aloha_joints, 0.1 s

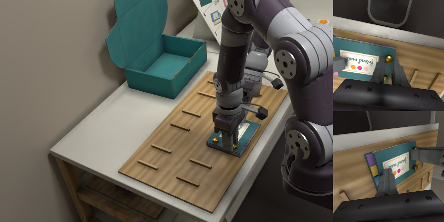R joints 2 7 68 90 70 39 -68, 345 -68 39, 1 59 -81, -1 81 59, 0. L joints -28 21 35 112 1 13 27, 323 46 41, -1 0 -100, -1 100 0, 21. Torso joints 688. Base. Camera -53 789 862, 48 -61 -63, -83 -54 -11
[-0.494, 0.361, 0.610, 1.946, 0.026, 0.229, 0.478, 0.22, 0.037, 0.130, 1.195, 1.566, 1.217, 0.675, -1.185, 0.00, 0.688, 0.000, 0.000, 0.000]

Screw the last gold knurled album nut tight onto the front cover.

[-0.518, 0.320, 0.635, 2.004, 0.035, 0.187, 0.493, 0.21, 0.028, 0.141, 1.204, 1.553, 1.228, 0.660, -1.191, 0.00, 0.687, 0.000, 0.000, 0.000]
